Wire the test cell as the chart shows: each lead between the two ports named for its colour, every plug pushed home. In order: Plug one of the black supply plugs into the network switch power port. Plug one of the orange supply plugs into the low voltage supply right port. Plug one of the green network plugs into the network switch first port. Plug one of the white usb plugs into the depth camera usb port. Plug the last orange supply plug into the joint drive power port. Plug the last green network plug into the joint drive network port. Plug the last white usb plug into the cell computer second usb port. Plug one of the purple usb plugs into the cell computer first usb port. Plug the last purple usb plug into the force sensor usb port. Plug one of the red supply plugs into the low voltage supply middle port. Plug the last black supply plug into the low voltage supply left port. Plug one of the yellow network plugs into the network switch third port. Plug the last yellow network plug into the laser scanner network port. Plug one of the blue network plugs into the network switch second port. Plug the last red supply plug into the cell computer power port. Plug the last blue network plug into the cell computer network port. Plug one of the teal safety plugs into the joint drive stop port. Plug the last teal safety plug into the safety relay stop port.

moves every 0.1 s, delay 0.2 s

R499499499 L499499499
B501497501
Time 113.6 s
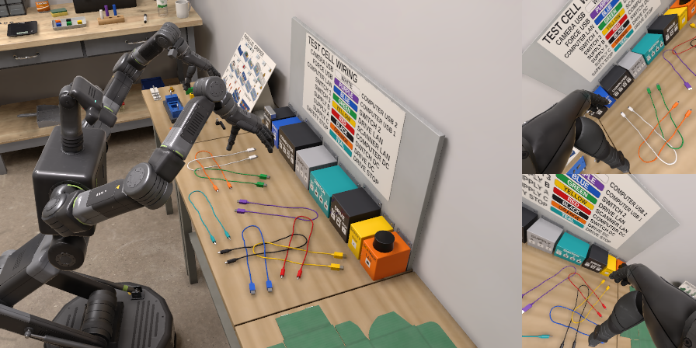C536 R493697562500600500600500508096t515488623i521606624m504606625r487607622l472604602e430689505 L447705675500600500400500491096t515512623i521394624m504394625r487393622l472396602e372703710

B505491505
B511482510
B516472514
B521464518
B526457522
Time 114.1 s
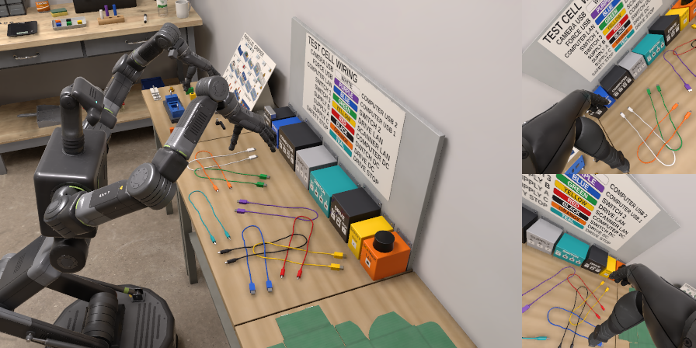C536 R498696560500600500599500511096t515488623i521606624m504606625r487607622l472604602e436690500 L449705671500600499401500489096t515512623i521394624m504394625r487393622l472396602e374703704

B529451525
L500499500 B531447527
B533444529
B535442531
B536441531
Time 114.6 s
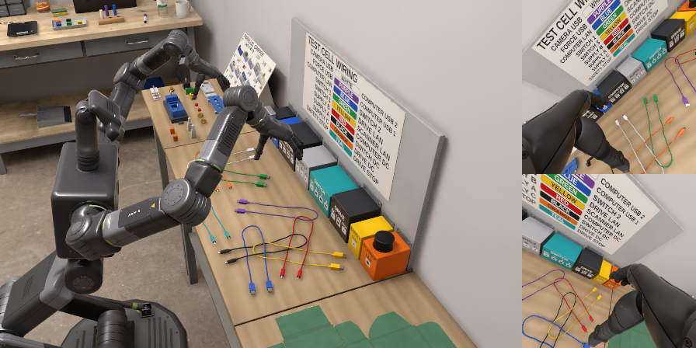C536 R518697549500600500598500520096t515488623i521606624m504606625r487607622l472604602e462690485 L459705656500600499402500479096t515512623i521394624m504394625r487393622l472396602e380703682

B534443529
B532446527
B529450526
B526455524
B522463519
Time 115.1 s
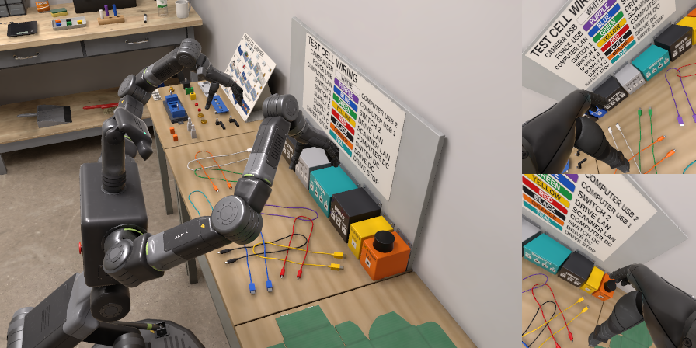C536 R542697541500600500595500531096t515488623i521606624m504606625r487607622l472604602e492689471 L471705640500600500405500469096t515512623i521394624m504394625r487393622l472396602e389703657

B517471514
B512479511
B507489506
hold
hold
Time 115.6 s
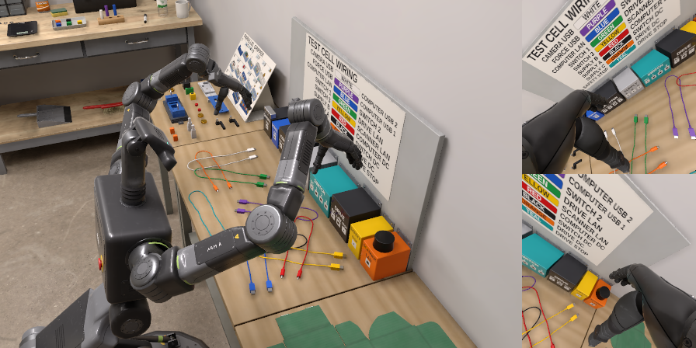C536 R553697537500600500593500536096t515488623i521606624m504606625r487607622l472604602e507689465 L478705632500600500407500464096t515512623i521394624m504394625r487393622l472396602e395703646

hold
hold
hold
R501500497
hold
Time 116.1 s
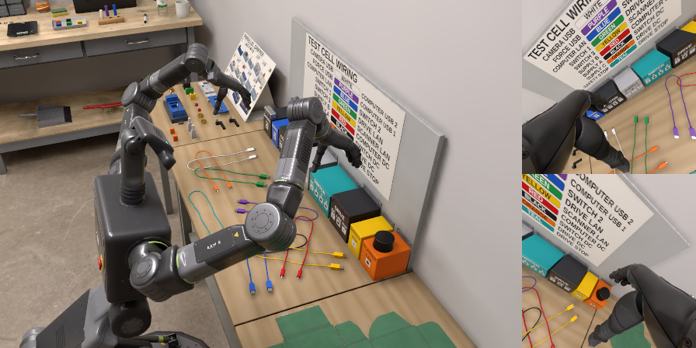C536 R553697538500600500593500536096t515488623i521606624m504606625r487607622l472604602e507689465 L477705633500600499407500464096t515512623i521394624m504394625r487393622l472396602e395703646

hold
hold
Li499500500m500505500r500501500
Li497500500m500529496r500518501l500505503
Li496500500m501553477r500547490l503533506
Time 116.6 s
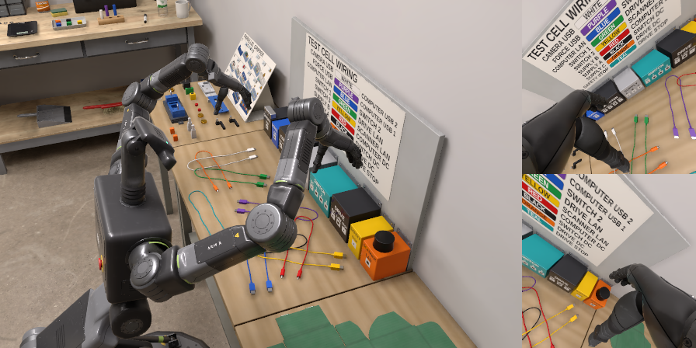C536 R553697538500600500593500536096t515488623i521606624m504606625r487607622l472604602e507689465 L477705633500600499407500464096t515512623i521394624m504395625r487393622l472396602e395703646

Li495500500m502553460r502563461l507560489
Lm502531455r503544450l507558460
Lm501511471r502518458l502530455
Lm500501489l501505469
Lm500501497l501499491
